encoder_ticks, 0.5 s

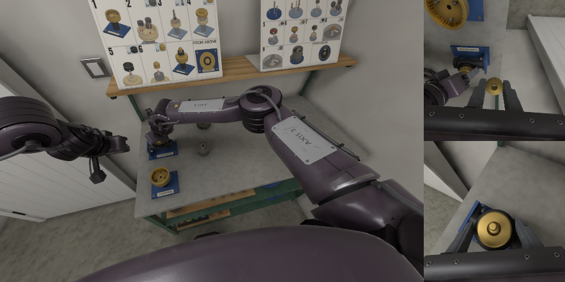R joints 89 -4 -108 62 -45 -12 -58, 622 152 960, 46 31 -83, 56 -83 0, 72. L joints 121 65 -117 129 -69 -17 151, 488 245 1080, 52 1 -85, 1 100 1, 28. Torso joints 792. Base. Head -12 51. Camera 131 -13 1497, 61 -13 -78, -21 -98 0
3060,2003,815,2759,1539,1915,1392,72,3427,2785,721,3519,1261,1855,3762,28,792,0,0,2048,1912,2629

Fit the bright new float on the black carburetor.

3107,2031,829,2822,1506,1920,1428,72,3426,2785,722,3520,1260,1853,3763,16,793,0,0,2048,1913,2629
